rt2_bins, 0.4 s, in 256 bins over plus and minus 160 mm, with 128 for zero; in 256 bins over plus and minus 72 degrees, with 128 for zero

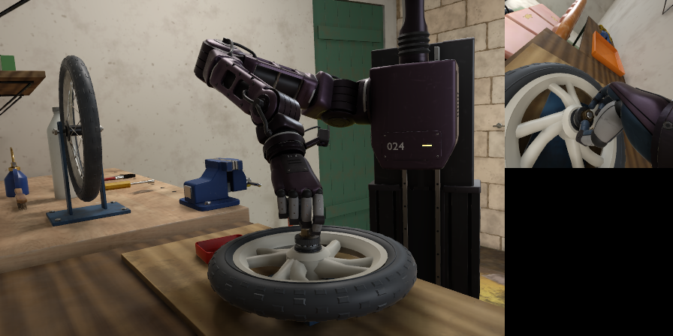R 501 -92 105, -1 -1 -100, 77 64 -1, 14, tips 14 21 90, 14 58 92, 6 37 62, -8 34 53, -18 33 48. Base. Camera 1036 119 278, -87 -48 -12, -48 88 -6

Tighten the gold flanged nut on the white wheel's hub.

0 129 129 128 128 127 182 213 128 128 128 128 128 128 127 128 129 128 128 129 128 128 128 128 128 128
